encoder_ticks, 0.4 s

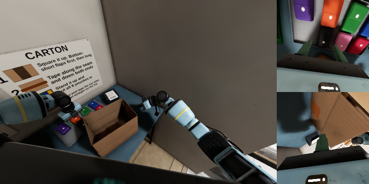R joints 55 7 -51 66 86 -63 -30, 500 95 143, -4 83 -55, -87 24 43, 0. L joints 71 76 -86 100 79 -70 -87, 374 470 91, 0 0 -100, 92 -38 0, 71. Torso joints 517. Base. Head 9 41. Camera 95 13 650, 74 11 -66, 15 -99 0
2679,2125,1468,2801,3029,1336,1705,0,2852,2913,1071,3188,2949,1255,1063,71,517,0,0,2048,2145,2518

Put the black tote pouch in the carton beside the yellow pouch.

2679,2125,1468,2799,3030,1336,1704,0,2841,2903,1067,3179,2941,1268,1071,71,517,0,0,2048,2147,2519
